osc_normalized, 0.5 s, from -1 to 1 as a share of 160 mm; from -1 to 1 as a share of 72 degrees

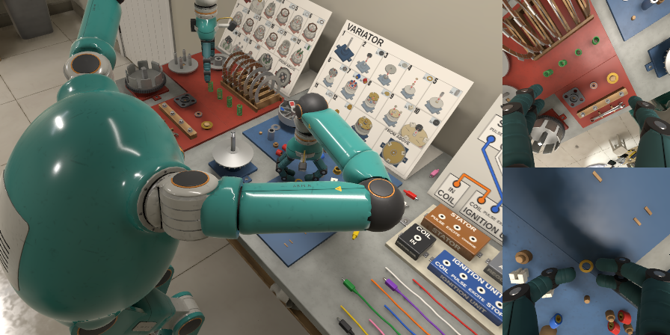R 446 -156 870, 0 0 -100, -72 69 0, 24, tips 0 -22 129, 12 20 130, -12 20 130. L 417 244 1030, -1 0 -100, -55 -83 0, 122, tips 0 70 146, 12 -69 147, -12 -69 147. Base. Camera -118 -645 1644, 44 55 -71, 80 -60 4

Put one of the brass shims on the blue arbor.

[-0.003, 0.001, -0.063, 0.000, 0.000, 0.000, 0.61, 0.000, 0.000, 0.000, 0.000, 0.000, 0.000, 0.000, 0.000, 0.000, 0.000, 0.000, 0.000, 0.000, 0.000, 0.000, -0.94, 0.000, 0.000, 0.000, 0.000, 0.000, 0.000, 0.000, 0.000, 0.000, 0.000, 0.000, 0.000]
